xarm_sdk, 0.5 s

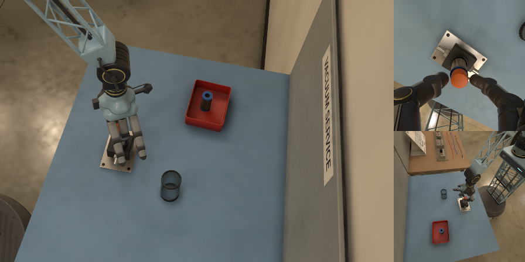R 664 99 962, 0 -1 -100, 25 -97 1, 36, tips 0 -31 176, 30 124 157, 0 28 178, -30 124 157. Camera 675 -633 2078, 16 52 -84, 98 -15 10
arm.set_servo_cartesian([663.8, 99.2, 962.3, 179.6, -0.1, 14.5])
arm.set_gripper_position(201)
arm.move_thumb(0.0, -30.8, 175.7)
arm.move_index(30.3, 124.3, 157.4)
arm.move_middle(0.0, 28.5, 177.9)
arm.move_ring(-30.3, 124.1, 157.3)

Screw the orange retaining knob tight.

arm.set_servo_cartesian([663.4, 98.3, 962.5, 180.1, 0.0, 79.8])
arm.move_thumb(0.0, -31.3, 175.7)
arm.move_index(30.3, 124.1, 157.6)
arm.move_middle(0.0, 28.0, 177.9)
arm.move_ring(-30.3, 123.9, 157.4)
